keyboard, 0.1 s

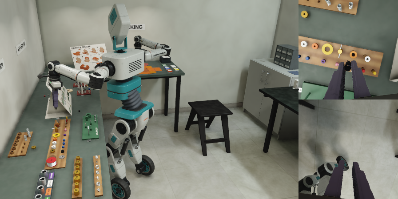R -99 717 2504, 2 100 -8, 97 0 23, 19. L -602 712 1566, -8 100 -5, -53 0 85, 15. Base. Camera 899, 0 39 92, 100 -1 0

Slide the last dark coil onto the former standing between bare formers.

L> d5 w23 e3 x3
